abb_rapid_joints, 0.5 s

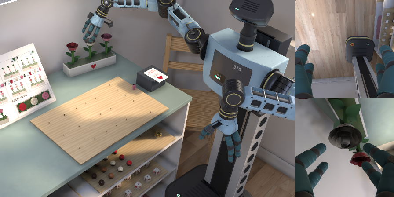R joints 55 112 -73 60 -58 55 63, 279 -809 1004, 44 -25 -86, 49 87 0, 61, tips 19 -38 131, 19 39 131, -19 39 131, -19 -39 131. L joints 125 53 -106 103 -67 98 -42, 447 233 1110, 0 0 -100, 0 -100 0, 112, tips 19 66 131, 19 -66 131, -19 -66 131, -19 66 131. Torso joints 688. Base. Camera 1309 738 2012, -56 -57 -61, -75 66 8
T_ROB_R: MoveAbsJ [55.2,111.8,-73.5,60.0,-57.9,54.7,62.9], vmax, fine, tool0;
T_ROB_R: g_MoveTo 60.9;
T_ROB_R: Set_thumb [18.9,-38.5,131.1];
T_ROB_R: Set_index [18.6,38.6,131.3];
T_ROB_R: Set_middle [-18.6,39.0,131.1];
T_ROB_R: Set_ring [-18.6,-38.9,131.0];
T_ROB_L: MoveAbsJ [125.2,53.3,-105.8,102.5,-67.1,98.2,-42.0], vmax, fine, tool0;
T_ROB_L: g_MoveTo 111.7;
T_ROB_L: Set_thumb [18.6,66.1,131.0];
T_ROB_L: Set_index [18.6,-66.1,131.0];
T_ROB_L: Set_middle [-18.6,-66.1,131.0];
T_ROB_L: Set_ring [-18.6,66.1,131.0];
Set_torso [688.1];
Set_base [0.0,0.0,0.0];

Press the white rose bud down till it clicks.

T_ROB_R: MoveAbsJ [55.8,111.0,-77.2,60.3,-56.1,51.7,61.9], vmax, fine, tool0;
T_ROB_R: g_MoveTo 61.2;
T_ROB_R: Set_thumb [18.9,-38.7,131.1];
T_ROB_R: Set_index [18.6,38.6,131.4];
T_ROB_R: Set_middle [-18.6,39.4,131.1];
T_ROB_R: Set_ring [-18.6,-39.3,131.1];
T_ROB_L: MoveAbsJ [125.2,53.3,-105.8,102.6,-67.1,98.2,-42.0], vmax, fine, tool0;
Set_base [0.2,0.1,0.0];
